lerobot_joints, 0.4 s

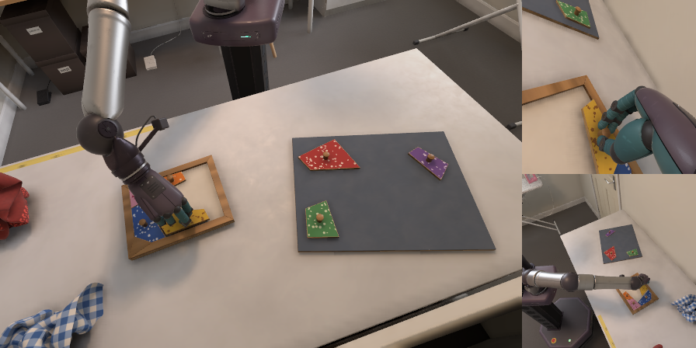R joints 20 70 35 51 3 47 -74, 743 42 42, 5 -1 -100, 50 87 2, 8, tips 15 33 124, 24 54 125, 7 57 125, -10 43 56, -22 42 51. Torso joints 648. Camera 982 320 614, -53 -17 -83, -17 98 -9
{"j1.pos": 20.1, "j2.pos": 70.0, "j3.pos": 35.1, "j4.pos": 51.1, "j5.pos": 3.2, "j6.pos": 46.9, "j7.pos": -74.3, "grip.pos": 8, "thumb_x.pos": 15.5, "thumb_y.pos": 32.9, "thumb_z.pos": 123.9, "index_x.pos": 24.1, "index_y.pos": 54.2, "index_z.pos": 125.1, "middle_x.pos": 6.7, "middle_y.pos": 56.7, "middle_z.pos": 124.9, "ring_x.pos": -10.0, "ring_y.pos": 43.2, "ring_z.pos": 55.7, "little_x.pos": -22.0, "little_y.pos": 41.7, "little_z.pos": 50.6, "t1.pos": 647.8}

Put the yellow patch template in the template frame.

{"j1.pos": 19.7, "j2.pos": 70.9, "j3.pos": 35.0, "j4.pos": 50.0, "j5.pos": 3.1, "j6.pos": 47.0, "j7.pos": -74.5, "grip.pos": 0, "thumb_x.pos": 16.2, "thumb_y.pos": 42.8, "thumb_z.pos": 121.1, "index_x.pos": 23.1, "index_y.pos": 50.5, "index_z.pos": 123.6, "middle_x.pos": 6.3, "middle_y.pos": 51.0, "middle_z.pos": 122.2, "ring_x.pos": -10.1, "ring_y.pos": 43.5, "ring_z.pos": 55.6, "little_x.pos": -21.6, "little_y.pos": 41.7, "little_z.pos": 50.5, "t1.pos": 647.8}
